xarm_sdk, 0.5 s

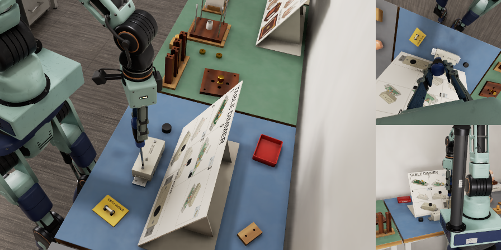R 387 34 1072, 0 0 -100, -72 69 1, 31. Base. Camera 710 -442 1750, -25 61 -76, 89 46 7
arm.set_servo_cartesian([386.9, 33.8, 1071.9, 179.7, 0.0, -133.7])
arm.set_gripper_position(190)
base.move(0.0, 0.0, 0.0)

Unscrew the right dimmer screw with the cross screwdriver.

arm.set_servo_cartesian([386.3, 35.0, 1071.8, 179.9, -0.4, -160.7])
arm.set_gripper_position(3)
base.move(-0.1, -0.1, 0.0)
